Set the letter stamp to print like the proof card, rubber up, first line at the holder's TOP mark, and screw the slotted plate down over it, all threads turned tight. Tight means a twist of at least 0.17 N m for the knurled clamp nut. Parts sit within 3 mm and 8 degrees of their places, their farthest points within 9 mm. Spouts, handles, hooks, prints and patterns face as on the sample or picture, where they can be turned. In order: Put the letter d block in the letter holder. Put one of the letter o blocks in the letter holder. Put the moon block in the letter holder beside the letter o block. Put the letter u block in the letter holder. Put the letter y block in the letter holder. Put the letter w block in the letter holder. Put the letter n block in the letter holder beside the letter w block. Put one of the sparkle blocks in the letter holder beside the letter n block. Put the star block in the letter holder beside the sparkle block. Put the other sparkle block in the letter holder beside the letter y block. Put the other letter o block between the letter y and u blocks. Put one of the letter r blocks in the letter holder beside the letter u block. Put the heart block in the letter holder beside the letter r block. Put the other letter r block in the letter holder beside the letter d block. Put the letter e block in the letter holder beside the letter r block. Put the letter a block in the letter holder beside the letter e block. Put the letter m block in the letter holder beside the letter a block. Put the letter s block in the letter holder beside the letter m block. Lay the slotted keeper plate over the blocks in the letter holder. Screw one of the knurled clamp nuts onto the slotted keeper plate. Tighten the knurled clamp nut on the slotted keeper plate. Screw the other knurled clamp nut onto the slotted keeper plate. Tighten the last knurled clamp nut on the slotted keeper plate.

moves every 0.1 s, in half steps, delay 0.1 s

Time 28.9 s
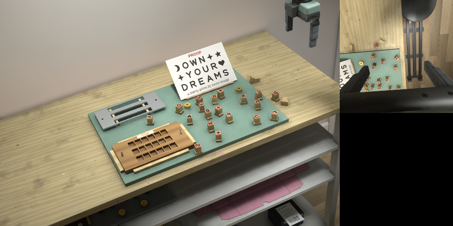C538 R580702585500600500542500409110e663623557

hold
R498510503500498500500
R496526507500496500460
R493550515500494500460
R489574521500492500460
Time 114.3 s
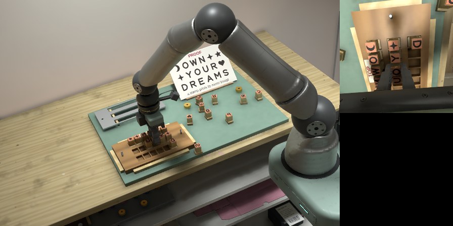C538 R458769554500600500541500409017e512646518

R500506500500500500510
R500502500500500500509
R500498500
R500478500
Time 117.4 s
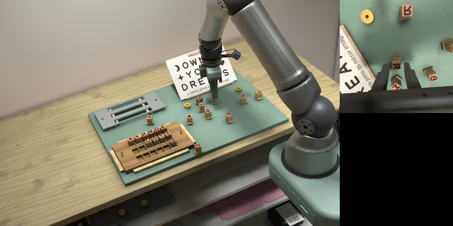C538 R510767609500600500512500401030e527644548

R501522498
R500512500502500501470
hold
hold
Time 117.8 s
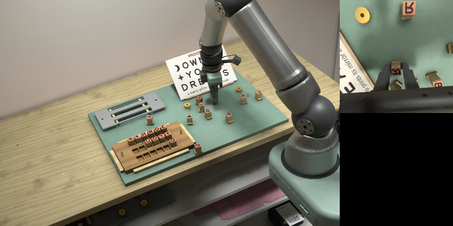C538 R510771609500600500512500401017e527645549

hold
R500500500
R500486500
R495470497500502500500
R480454482500518500500
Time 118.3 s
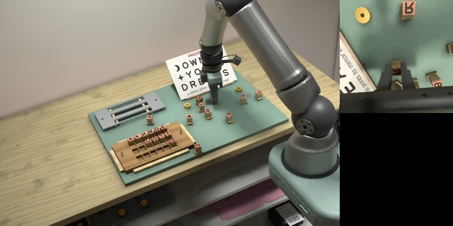C538 R510768608500600500511500401017e528644548

R464446467500536500500
R448454452498556499500
R439470444498574499500
R432482439500582500500
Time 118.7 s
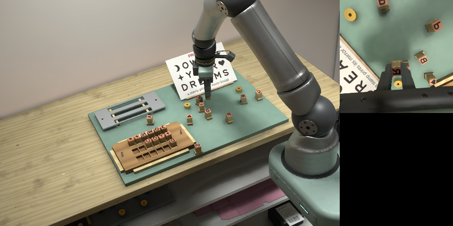C538 R501759600500600500478500402017e525640535

R432488436500582500500
R433494438500582500500e460512436
R432498439500582500500
R430500438500582500500
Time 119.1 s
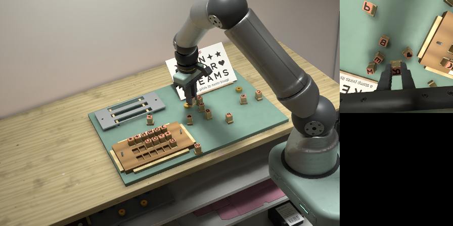C538 R487756586500600500425500434017e517642520

R430500438500582500500
R432502436500582500500
R432504436499584502500
R433506438499584502500
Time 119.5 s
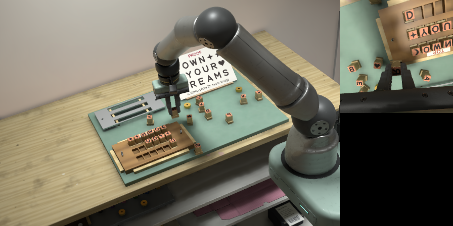C538 R470757570500600500400500499017e510648507

R432506439500582500500
R432506439500582500500e468544436
R436506441500582500500e469546437
R444506450500582500500e474542448
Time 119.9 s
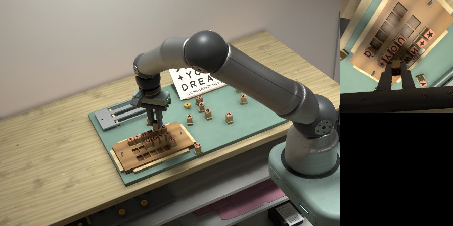C538 R457758558500600500414500551017e503657493

R455506459500580500500e481538456
R468504472501564503500e487530468
R479502481501546503500
R489500491500526500500
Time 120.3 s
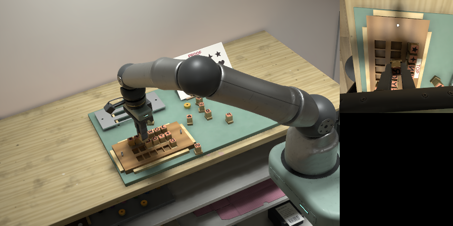C538 R448759550500600500452500588017e500664485

hold
hold
hold
R502516501
